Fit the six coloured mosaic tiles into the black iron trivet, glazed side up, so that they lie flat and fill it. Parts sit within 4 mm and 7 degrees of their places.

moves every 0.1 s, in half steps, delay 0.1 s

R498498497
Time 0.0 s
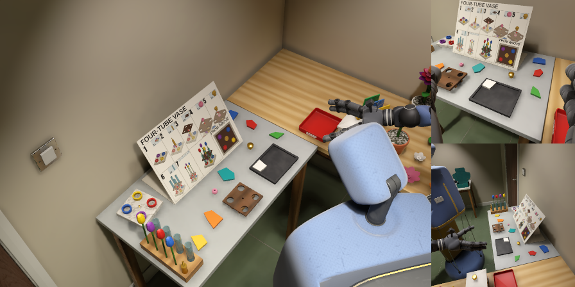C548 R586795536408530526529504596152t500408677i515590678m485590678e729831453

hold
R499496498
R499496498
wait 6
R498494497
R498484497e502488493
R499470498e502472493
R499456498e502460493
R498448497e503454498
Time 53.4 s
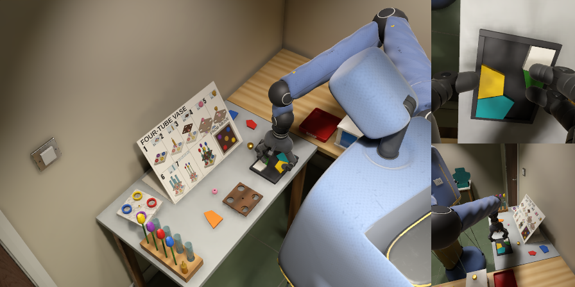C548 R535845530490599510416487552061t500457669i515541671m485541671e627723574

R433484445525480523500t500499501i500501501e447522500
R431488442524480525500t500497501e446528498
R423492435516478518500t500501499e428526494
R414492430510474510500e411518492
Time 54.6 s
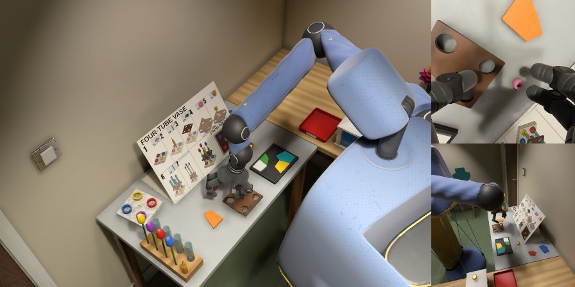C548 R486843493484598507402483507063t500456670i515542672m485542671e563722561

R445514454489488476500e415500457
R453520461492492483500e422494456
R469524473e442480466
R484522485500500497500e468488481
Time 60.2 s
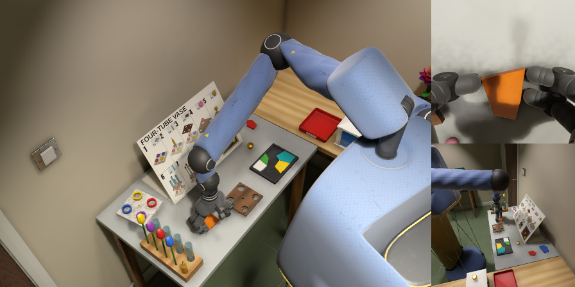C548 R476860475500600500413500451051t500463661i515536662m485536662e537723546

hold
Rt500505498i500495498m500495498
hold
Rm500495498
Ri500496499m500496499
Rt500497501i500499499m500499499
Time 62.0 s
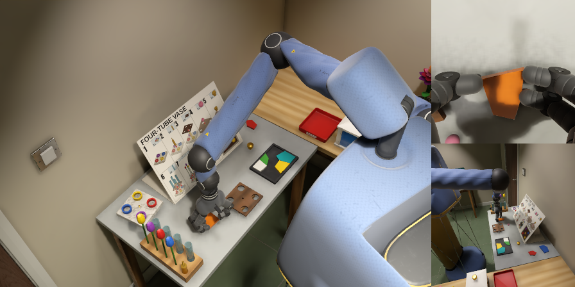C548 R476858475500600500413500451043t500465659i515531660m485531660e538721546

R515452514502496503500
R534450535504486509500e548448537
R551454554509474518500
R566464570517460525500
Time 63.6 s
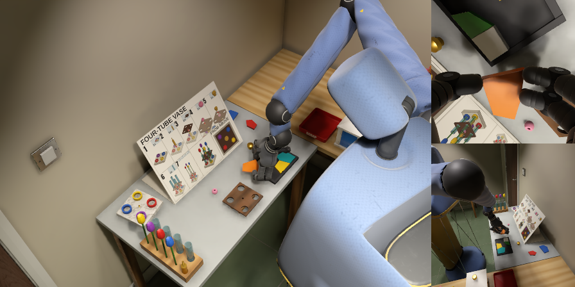C548 R523846533475594524520529406043t500465659i515531660m485531660e613702574

R564508585484454462500e598534504
R557506582479468468500e573520500
R556512573476482475500e552510499
R544512562484492485500e532500499
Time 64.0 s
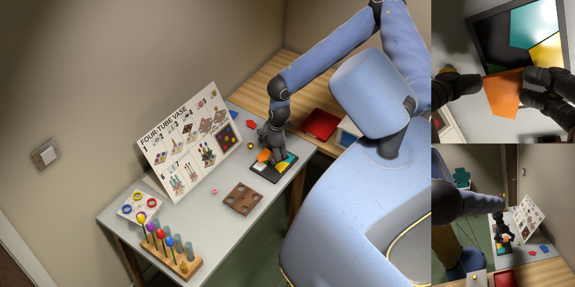C548 R537849550494600507551508414043t500465659i515531660m485531660e629706574

R537518545491498492500e526506498
R523518527e514510499
R514520512
R502508503
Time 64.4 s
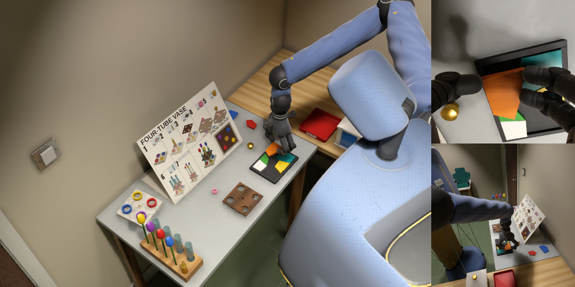C548 R544853559500600500553500415043t500465659i515531660m485531660e633707574

hold
hold
R499496498500500500500
hold
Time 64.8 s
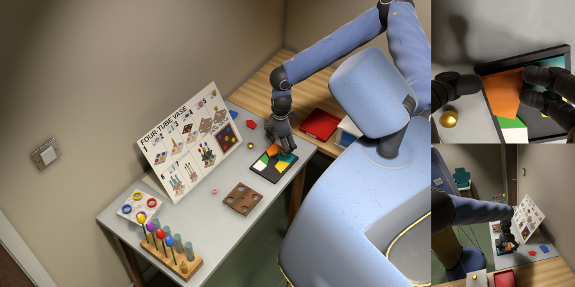C548 R544854560500600500553500415043t500465659i515531660m485531660e633708574

hold
R499502496
R499504496500500503500
R499506498
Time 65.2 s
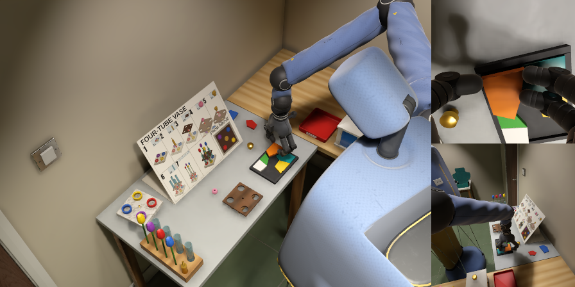C548 R544855560500600500553500415043t500465659i515531660m485531660e633709574

R499504498
R500504497
R499504496
R500504497
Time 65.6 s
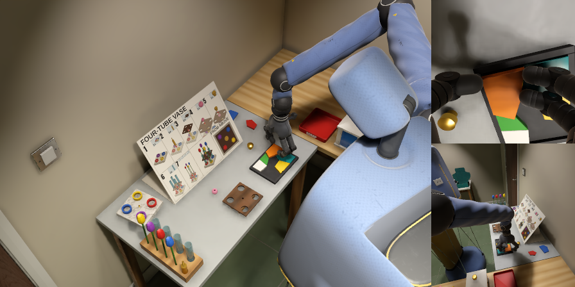C548 R544856560499600500553500415043t500465659i515531660m485531660e633710574

R499504498
hold
hold
hold
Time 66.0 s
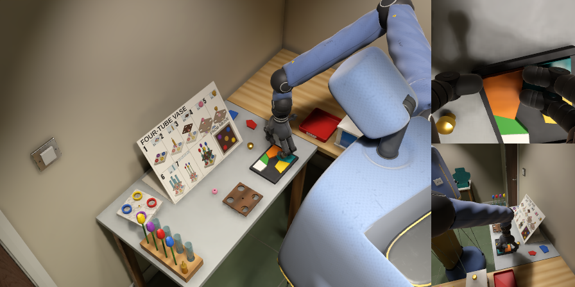C548 R544858560498600500553501415043t500465659i515531660m485531660e633711574

Rt500504499i500496499m500496499
Rt500499500i500499500m500499500
R500494497t500499501i500502500m500502500
R500488497t500498503
R499482498t500500501i500504500m500504500
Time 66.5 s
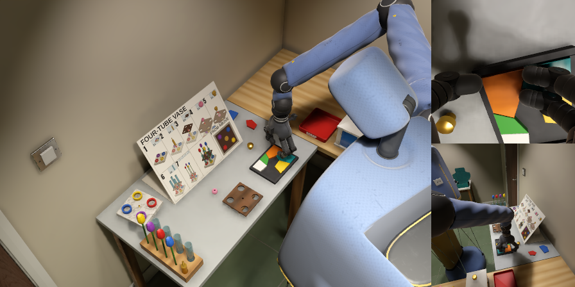C548 R544857560498600500553501415045t500464660i515532660m485532660e633710574

R499476498t500501498m500503500
R499478496t500501497
R500486497t500500498
R500494497
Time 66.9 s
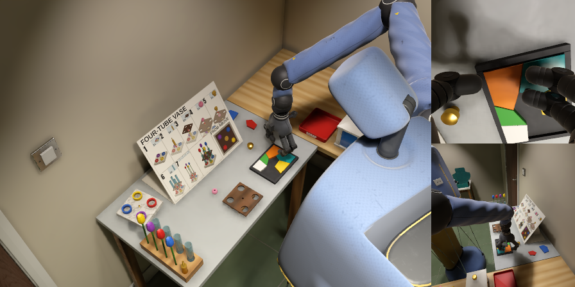C548 R544853559498600500553501415047t500465659i515534660m485534660e634708574

hold
hold
R495478506504496502500t500504500i500495500m500495500
R488458517508488504500
R477454530518472507500e506466498
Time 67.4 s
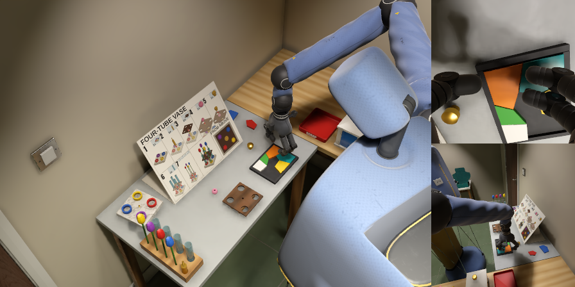C548 R543851561497600501555503416044t500466659i515533660m485533660e635706573

R471464537527454509500i500499500m500499500e506470498
R468472544534442509500t500501500e516494498
R467478550536436505500e526514498
R464486552530432497500e507512500
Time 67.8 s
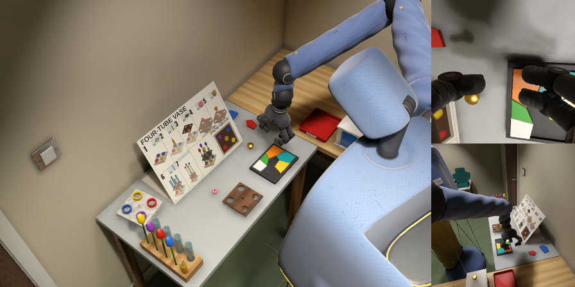C548 R537844570488598518579521442039t500468659i515530660m485530660e637703573

R461486557523430490500e486492501
R456490561516428485500e474490502
R456494561511428482500e475514504
R460500560500432477500e462512503
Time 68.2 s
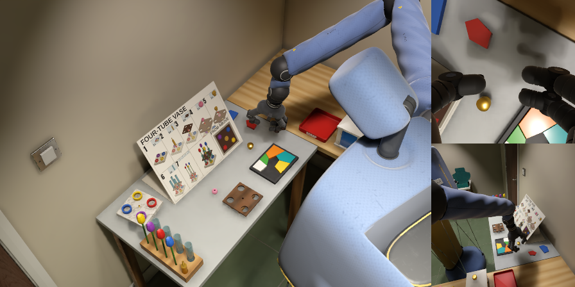C548 R529842583484595525598519491039t500468659i515530660m485530660e632702573

R463504558489434473500
R464506555483438475500
R467514545479444476500
R477524535480454480500
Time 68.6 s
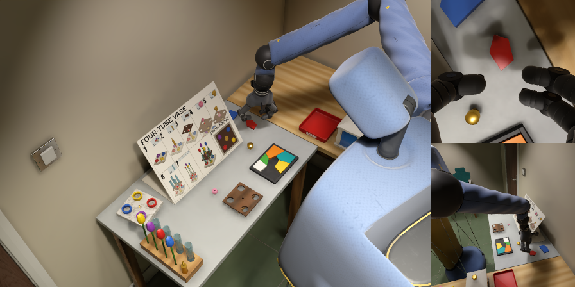C548 R521844595492599511593503536039t500468659i515530660m485530660e616701574

R481528527483466488500
R492528516490480493500
R498522507498490497500
R500512500500496500500
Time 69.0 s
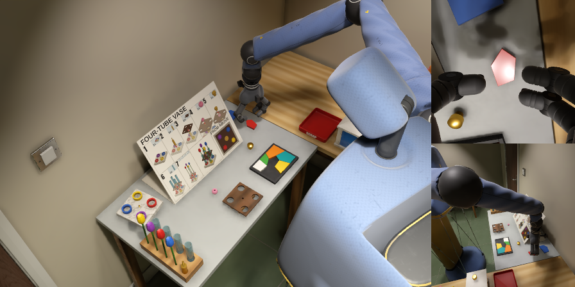C548 R519850600500600499583500556039t500468659i515530660m485530660e605704573

hold
hold
hold
R498510497
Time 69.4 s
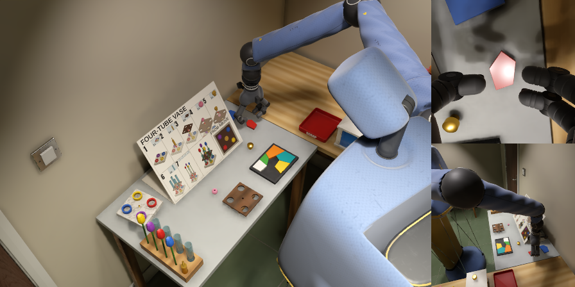C548 R518852600500600499582501557039t500468659i515530660m485530660e605705573

R498524497
R498530497
R499524498502498499500
R499518498
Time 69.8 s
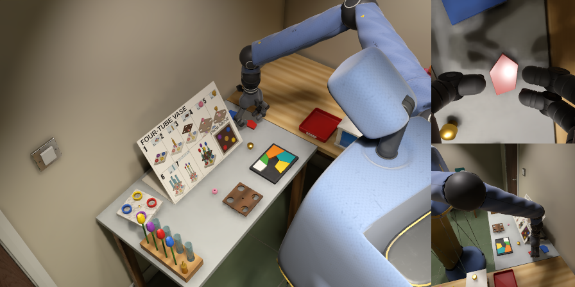C548 R518857600500600499582500557039t500468659i515530660m485530660e603709573

R500514497
R500510497
R500504497
R499500498
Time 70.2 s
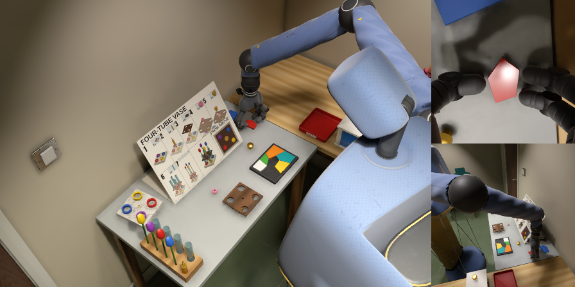C548 R518860600500600500582500557039t500468659i515530660m485530660e602711573

hold
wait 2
Rt500505500i500495500m500495500
hold
Ri500495500m500495500
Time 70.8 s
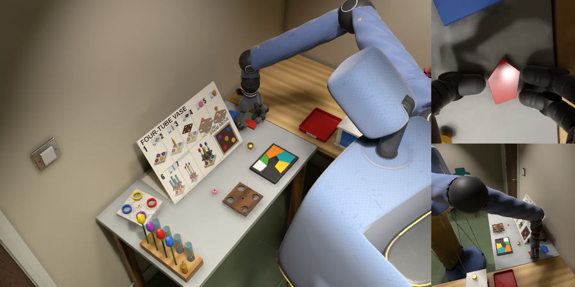C548 R518860600500600500582500557035t500470659i515528660m485528660e602711573

Rt500503500i500495500m500495500
Rt500498500i500499500m500499500
Rt500501498i500498499m500497499
Rt500505496i500496497m500495497
Rt500509496i500492497m500492497
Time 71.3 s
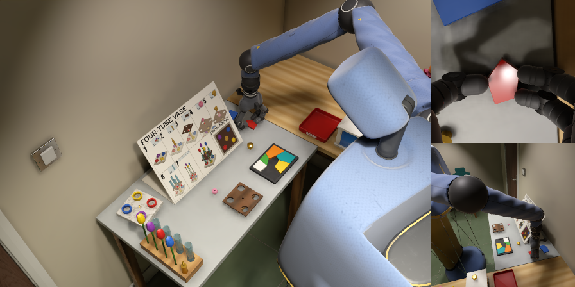C548 R518860600500600500582500557031t500472658i515525660m485525660e602711573

R500496497
hold
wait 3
R499494498
R499490498
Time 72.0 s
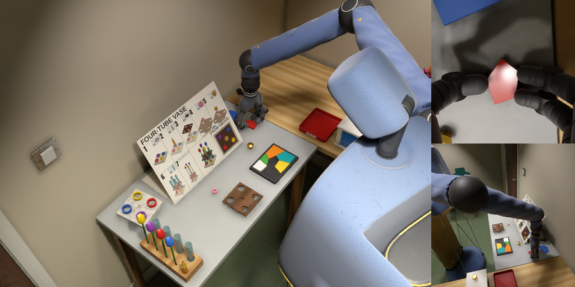C548 R518860600500600500582500557030t500472659i515525660m485524660e602710573

R500488497
R500484497
R502478496
R510462493502502503500
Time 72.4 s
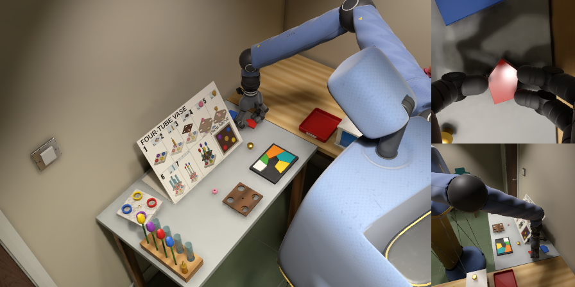C548 R518858601500600500582500557030t500472659i515525660m485524660e603709573

R522454486508506507500
R540456470520520513500
R553468450530532520500e615484503
R557476429533544530500e627500499
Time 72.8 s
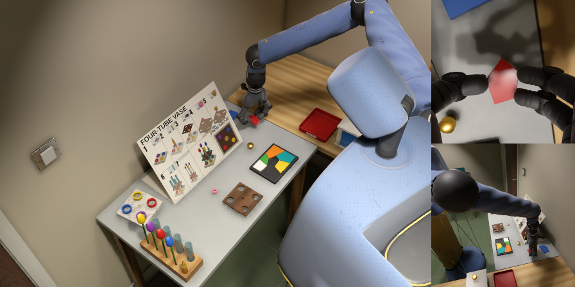C548 R524850597494599510587500549030t500472659i515525660m485524660e621703574

R551478411531554537500
R543482397517562532500
R531486391498564527500
R518492391480564517500e511522502
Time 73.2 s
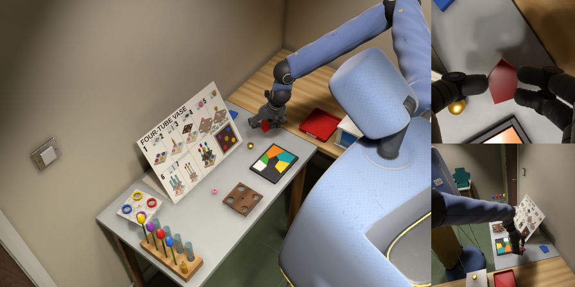C548 R534846579481593532598516512030t500472659i515524660m485524660e639707573

R515500391469562509500e490514500
R507504400462560496500e465510504
R507514410456556485500e450518507
R502520426460546483500e449518506
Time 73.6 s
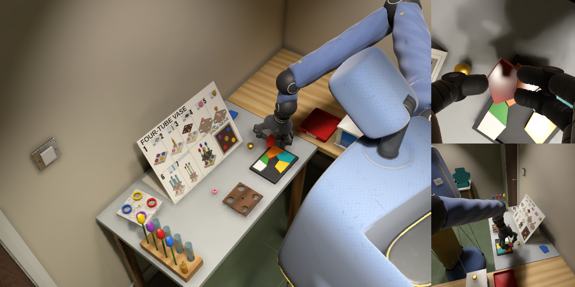C548 R537846557488598518592517465030t500472659i515524660m485524660e634709574

R502532436470534483500
R501526454482520489500
R501524469491508494500
R501516482496502498500
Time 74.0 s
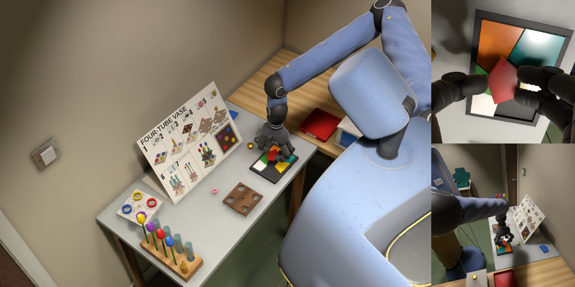C548 R538852545499600501583501444030t500472659i515524660m485524660e627715574

hold
R500498497
hold
hold
hold
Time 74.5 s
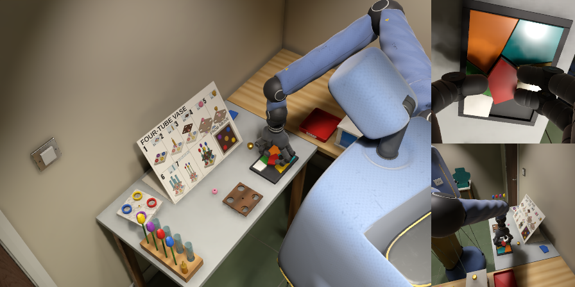C548 R538854544500600500583500444030t500472659i515524660m485524660e627715574

R498500497
R498504497
R498504497501500502500
R499504498
R500504497
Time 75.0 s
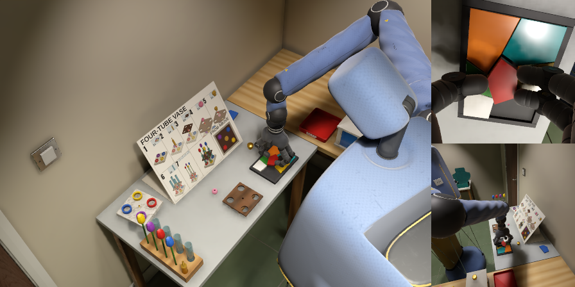C548 R538855544499600500583501444030t500472659i515524660m485524660e627716574

R500506497
R500506497
R499504498
hold
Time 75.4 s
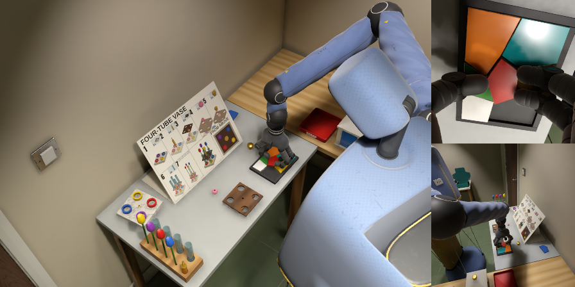C548 R538857544499600500583501444030t500472659i515524660m485524660e627718574

R499498496
R499498496
hold
hold
hold
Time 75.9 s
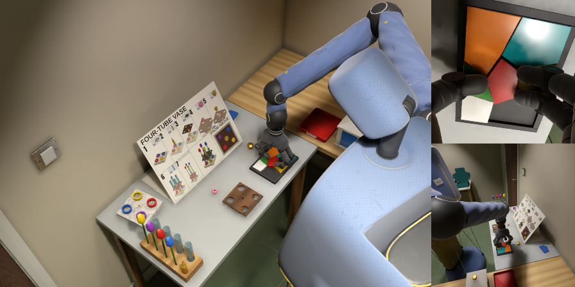C548 R538857544499600500583501444030t500472659i515524660m485524660e626718574

Rt500505498i500496499m500496499
Rt500500499i500499500m500499500
Rt500498500i500502500m500502500
Rt500497500i500503500m500503500
Rt500497500
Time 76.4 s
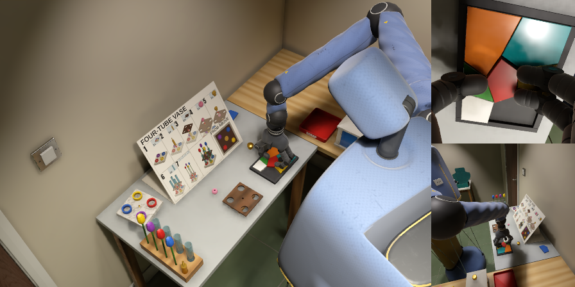C548 R538857544499600500583501444033t500470659i515526660m485525661e626718574

Rt500499500i500503500m500503500
Rt500501500
hold
R500494497
R500490497
R499484498
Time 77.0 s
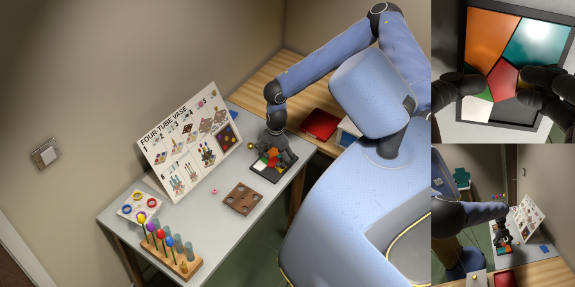C548 R538857544499600500583501444036t500470659i515528660m485528661e627717574

R499476498
R499476498
R500486497
hold
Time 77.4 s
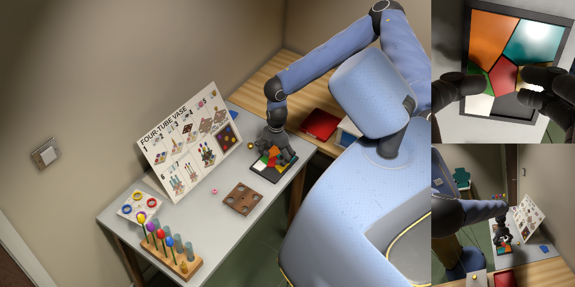C548 R538853544499600500583501444036t500470659i515528660m485528661e627715574

hold
hold
R502484493502486499500t500493501i500508502m500508502
R506470488500472497500t500490508i500516515m500516515e502474503
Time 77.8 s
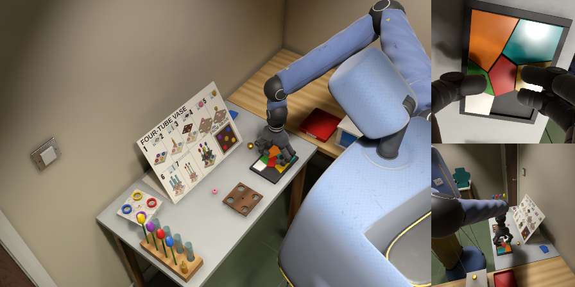C548 R538852544499600500585501447038t500469659i515530661m485529661e627715574

R514466479499456498500t500481517i500518517m500518517e506470501
R521474474499448498500i500512513e507474500
R524482469499448488500i500505505m500506505
R519486473497452477500t500495504
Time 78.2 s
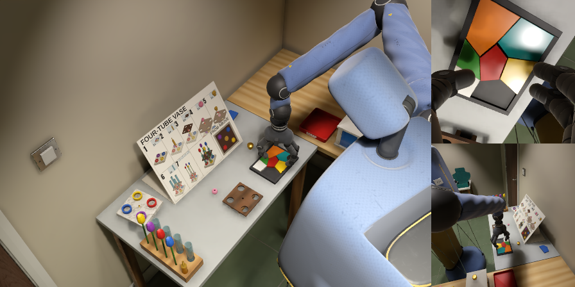C548 R542847539502600500598498479074t500451676i515548677m485548678e626708574

R512494476495462471500t500499501i500501501
R507496482498474471500t500501499
R508496484500484477500
R509494486498490484500
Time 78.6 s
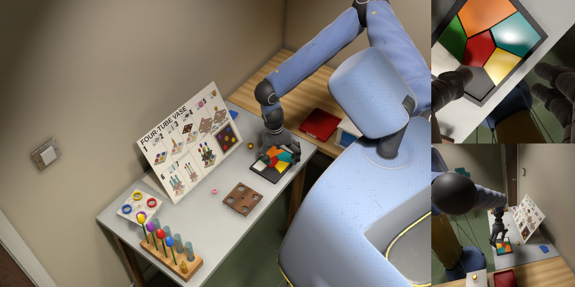C548 R545846535520598501598480500076t500450677i515549678m485549678e609706574

R507496490498494491500
R504496495
R500498497
hold
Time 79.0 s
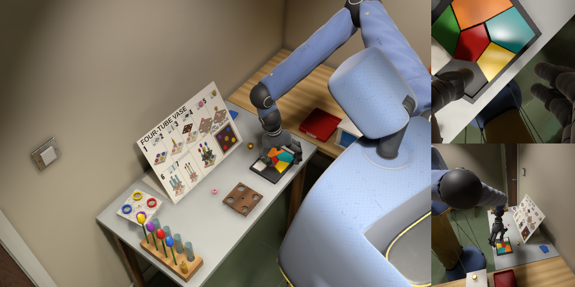C548 R546846534524597501597476503075t500451676i515549678m485549678e606705573

hold
hold
R500510497
R500522497
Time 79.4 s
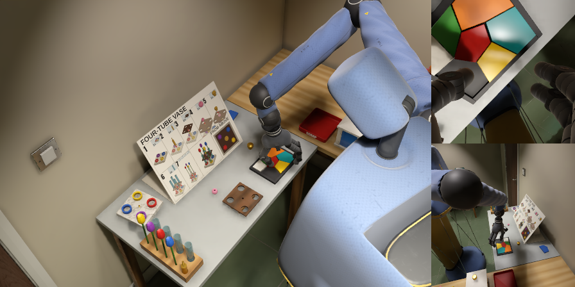C548 R546847534524597501597476503075t500451676i515549678m485549678e606706573

R500524497
R499516498
R498510497
R499504496
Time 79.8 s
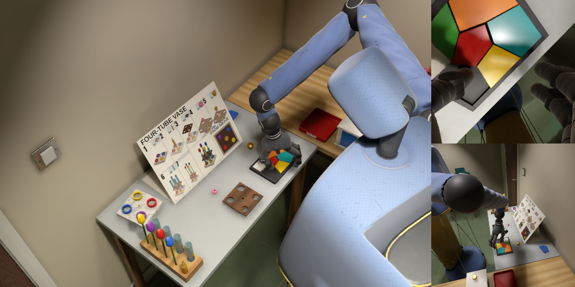C548 R546851534524597501597476503075t500451676i515549678m485549678e605709573

R502500499
R502498503
R502498506
R502498503
